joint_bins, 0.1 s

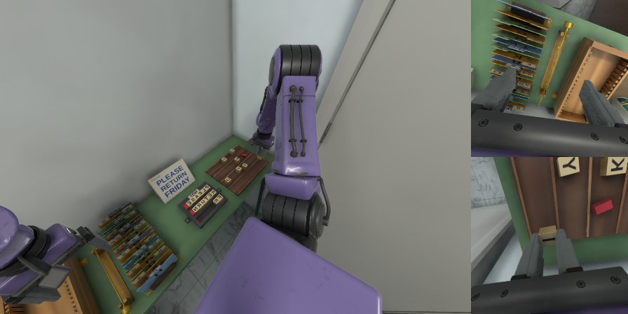R joints 154 37 -52 101 11 -41 44, 288 -628 56, 0 0 -100, 100 -8 0, 23. L joints 152 12 41 110 -13 -69 71, 420 59 212, 0 0 -100, 0 100 0, 94. Torso joints 705. Base. Head -58 46. Camera 93 -68 632, 37 -59 -72, -85 -53 0

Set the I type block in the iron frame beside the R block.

133 124 132 138 119 133 114 35 128 128 128 128 128 128 128 255 128 128 128 128 128 128
